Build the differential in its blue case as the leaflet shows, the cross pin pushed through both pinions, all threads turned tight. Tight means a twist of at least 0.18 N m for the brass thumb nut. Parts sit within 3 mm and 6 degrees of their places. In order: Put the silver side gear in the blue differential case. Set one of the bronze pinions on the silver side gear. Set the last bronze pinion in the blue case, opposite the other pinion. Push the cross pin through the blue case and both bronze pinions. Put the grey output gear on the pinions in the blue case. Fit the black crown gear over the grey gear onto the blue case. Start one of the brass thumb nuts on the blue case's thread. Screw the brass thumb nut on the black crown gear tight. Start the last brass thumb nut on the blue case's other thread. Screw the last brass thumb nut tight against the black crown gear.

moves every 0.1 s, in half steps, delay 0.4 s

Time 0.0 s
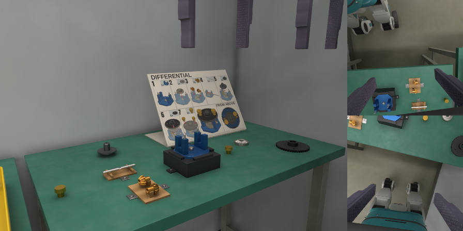C513 R580498410500600500578500563128e639442456 L519497377500600500422500437128e513438302

hold
B500500503
B500500512
B500500523
L499500498 B500500535
B500500545
R499500498 L499500498 B500500555
L499500498 B500500562
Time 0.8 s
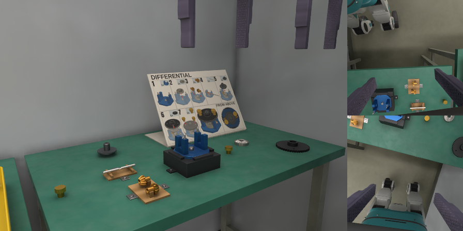C513 R578498409500600500576500565128e637442456 L518497374500600500424500435128e513438301

B500500569
L499500498 B500500573
B500500576
B500500577
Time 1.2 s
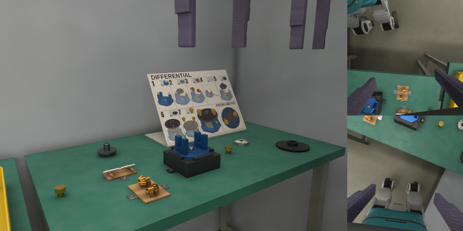C513 R570498402500600500566500575128e623442456 L516497358500600500434500425128e521438286

R499500498 B500500577
B500500575
R500500500 B500500570
B500500564
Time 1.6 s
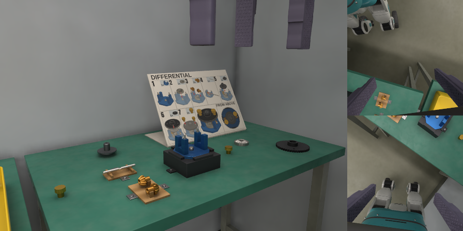C513 R560498388500600500548500588128e600442453 L516497333500600500453500412128e537438265

B500500556
B500500548
L501500502 B500500538
B500500527
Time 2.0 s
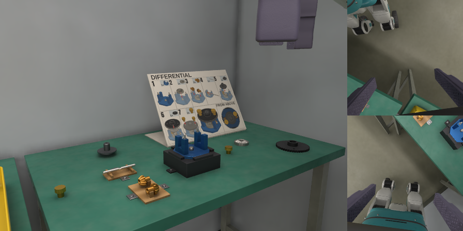C513 R553498372500600500527500596128e577442444 L523497309500600500473500404128e559438247

R499500503 B500500515
L499500503 B503500505
R501500502 B513500500
B528500499
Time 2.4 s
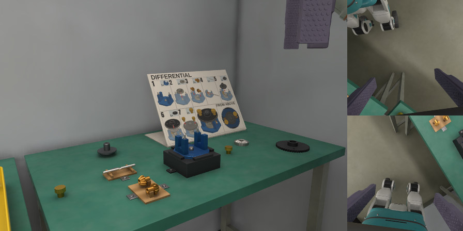C513 R550498362500600500514500599128e563442436 L529497296500600500487500401128e575438238

B542500500
B551500501
B554500501
B550500500
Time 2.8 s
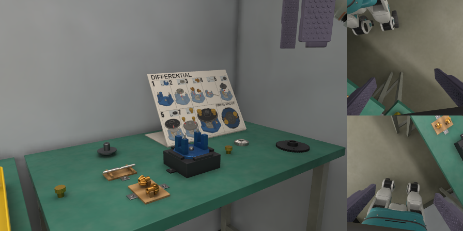C513 R547498361500600500512500599128e559442435 L527497295500600500488500401128e575438237

B540500500
B526500500
hold
B500500494
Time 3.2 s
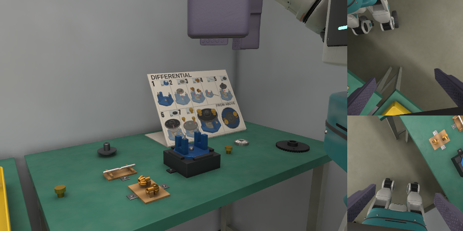C513 R525498364500600500512500599128e538442437 L504497297500600500488500401128e555438240

B497500484
B499500473
R497502503 B500500464
L497500503 B501500454
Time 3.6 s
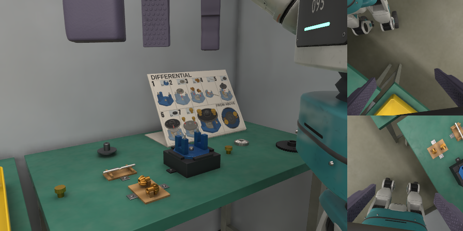C513 R515498365501600500512500599128e525442439 L495497299501600500488500401128e542438241

B501500446
B500500438
R499500503 B500500432
B500500427
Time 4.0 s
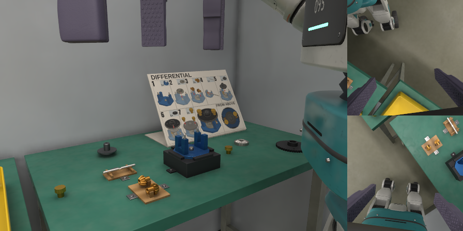C513 R517498372500600500521500598128e533442443 L491497307500600500479500402128e535438245

B500500424
B500500422
B500500422
B500500422
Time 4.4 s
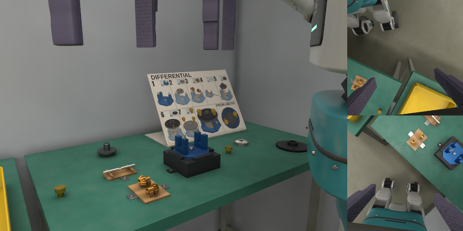C513 R522498386500600500540500592128e550442453 L484497328500600500461500408128e516437257

B500500424
B500500428
B500500433
B500500440
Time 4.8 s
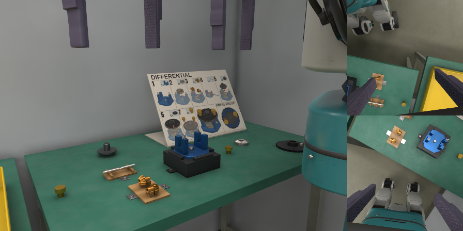C513 R532498402500600500560500580128e575442460 L481497354500600500440500420128e496437278

B500500447
B500500455
R499500498 B500500465
B500500475
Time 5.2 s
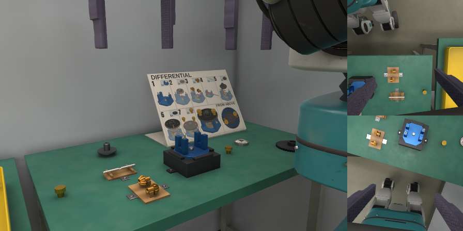C513 R544498413500600500576500565128e599442460 L484497378500600500424500435128e481437301

L499500498 B500500485
R497500499 L499500496
hold
hold
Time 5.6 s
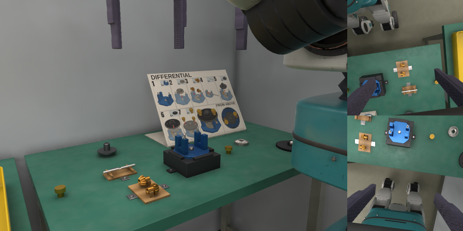C513 R552498419500600500583500555128e614442458 L488497391500600500417500445128e475437317

hold
L501500502
hold
hold
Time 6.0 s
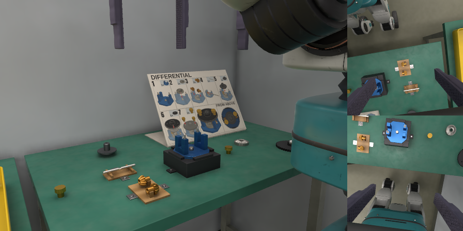C513 R552498419500600500584500554128e616442458 L488497392500600500416500446128e474438319

R502516516500502500460
R505534537500504500460
R509554557500504500460
R512566570500506500460
R513572579500508500480
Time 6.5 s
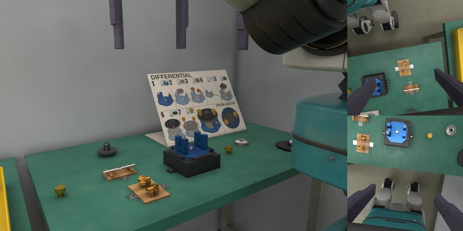C513 R552498419500600500584500554128e616442458 L488497392500600500416500446128e474438319

R513574579500508500500e538542526
R513574579500506500500
R511574579503506501500
R511574579503508501500
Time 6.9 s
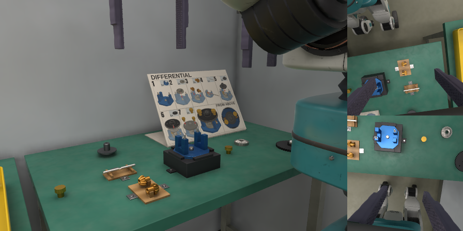C513 R554511433500600500587500550076e621450463 L488497392500600500416500446128e474438319

R513574579500508500500
R513574579500506500500
R511574579502506499500
R511574579502508499500e514534508
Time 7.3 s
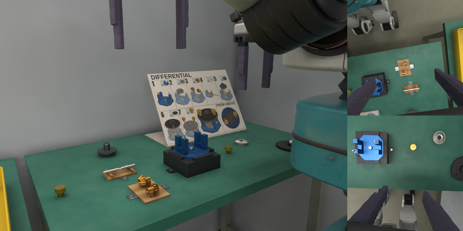C513 R557527450500600500589500545076e628460469 L488497392500600500416500446128e474438319

R513574579503508501500e513532506
R513572579503508501500
R513572579500508500500
R511574579501506502500
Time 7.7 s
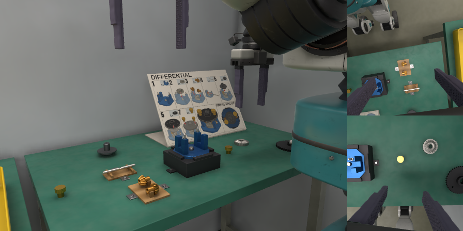C513 R559544467501600499591500541076e633470472 L488497392500600500416500446128e474438319

R510574577503506501500
R511574575502506499500
R508570567502506499500
R506558549503506501500
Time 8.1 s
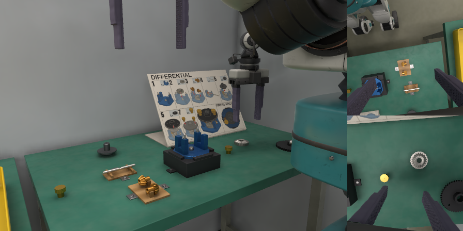C513 R562560485500600499594500535076e634478473 L488497392500600500416500446128e474438319

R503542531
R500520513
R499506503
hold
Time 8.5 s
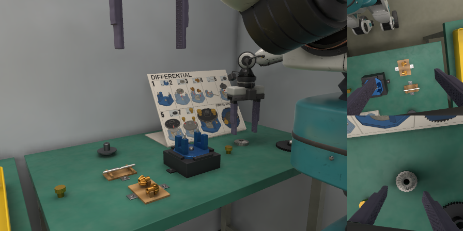C513 R564576500501600499595500531076e631487474 L488497393500600500416500446128e474438319

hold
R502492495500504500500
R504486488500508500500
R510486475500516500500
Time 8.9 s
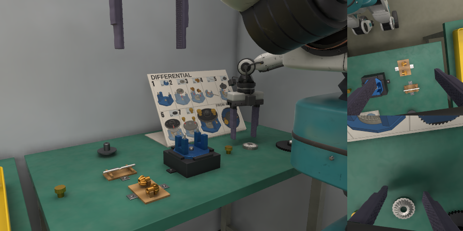C513 R564580503500600500595500530076e630491474 L488497392500600500416500446128e474438319

R514490465500524500500
R516498462500526500500
R514506463498524501500e523490500
R511512472498518501500
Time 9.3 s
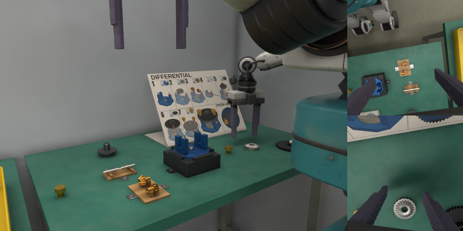C513 R565578501500600500597500526076e631490474 L488497392500600500416500446128e474438319

R507512485500512500500
R503510492
hold
hold
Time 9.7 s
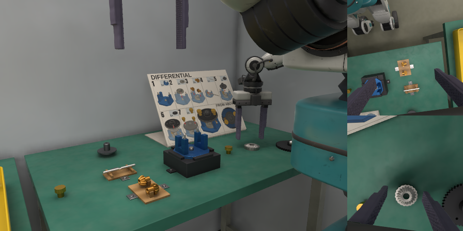C513 R568578493500600500600500508076e636487474 L488497392500600500416500446128e474438319

hold
R500494496
R502490493
R503498492
R503508492
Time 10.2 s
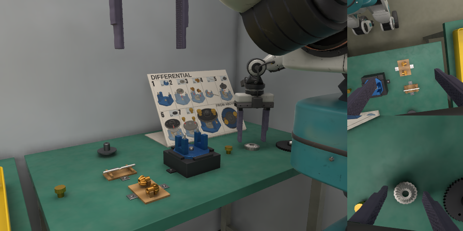C513 R569580492500600501600500504076e638488474 L488497392500600500416500446128e474438319

hold
hold
hold
R501508502
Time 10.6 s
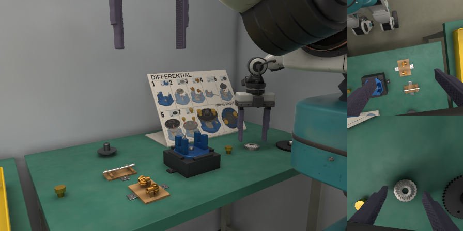C513 R569579490500600500600500504076e638487474 L488497392500600500416500446128e474438319

R501516502
R499522503
R499524503
R498520501
R500512500
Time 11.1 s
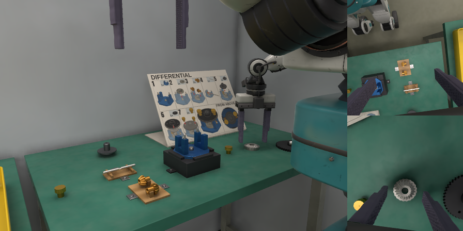C513 R569580490500600500600500504076e639488474 L488497392500600500416500446128e474438319

R500506500
hold
hold
R500498500499500498460
